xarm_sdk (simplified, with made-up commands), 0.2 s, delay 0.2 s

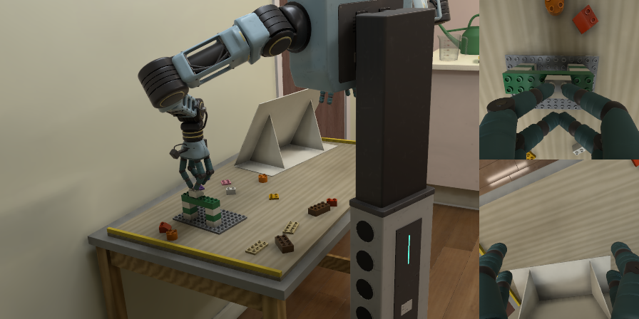R 351 -298 1048, 0 0 -100, 0 100 0, 112, tips 19 -66 131, 19 66 131, -19 66 131, -19 -66 131. L 364 294 895, -1 1 -100, 97 24 0, 8, tips 18 10 130, 19 -13 131, -19 -5 128, -19 5 128. Base. Camera -916 1060 1465, 77 -55 -32, -60 -79 -7
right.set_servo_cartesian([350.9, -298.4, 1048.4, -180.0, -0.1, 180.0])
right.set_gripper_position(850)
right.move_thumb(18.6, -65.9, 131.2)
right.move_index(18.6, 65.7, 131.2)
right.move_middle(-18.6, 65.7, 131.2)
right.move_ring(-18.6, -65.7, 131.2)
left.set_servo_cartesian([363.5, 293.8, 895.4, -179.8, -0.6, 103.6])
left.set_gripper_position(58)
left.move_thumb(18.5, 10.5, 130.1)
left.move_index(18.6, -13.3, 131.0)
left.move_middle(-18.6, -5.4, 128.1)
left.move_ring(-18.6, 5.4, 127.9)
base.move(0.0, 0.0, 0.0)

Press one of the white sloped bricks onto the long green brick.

right.set_servo_cartesian([352.7, -297.5, 1048.1, -180.0, -0.2, 180.0])
left.set_servo_cartesian([362.9, 294.0, 891.3, -179.9, -0.3, 103.6])
left.set_gripper_position(0)
left.move_thumb(18.5, -3.3, 123.3)
left.move_index(18.6, 8.6, 120.7)
left.move_middle(-18.6, 7.8, 120.6)
left.move_ring(-18.6, -7.9, 120.6)
base.move(0.0, -0.2, 0.0)
